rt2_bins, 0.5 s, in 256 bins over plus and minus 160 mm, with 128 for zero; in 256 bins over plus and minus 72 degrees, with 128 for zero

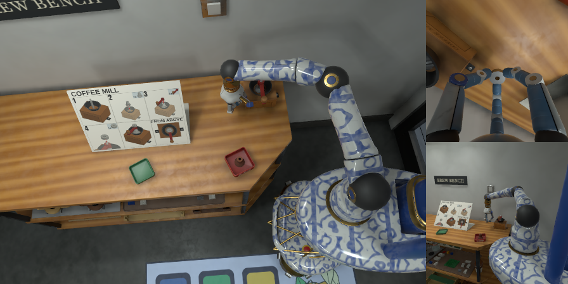R 473 -393 91, -2 0 -100, 93 36 -2, 24, tips 0 -20 146, 18 10 147, -16 9 147. Base. Camera 435 215 1294, 8 -34 -94, -100 -8 -6

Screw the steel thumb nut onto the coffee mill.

0 98 103 179 130 127 229 240 128 129 127 126 127 127 130 127 127 128 128 128
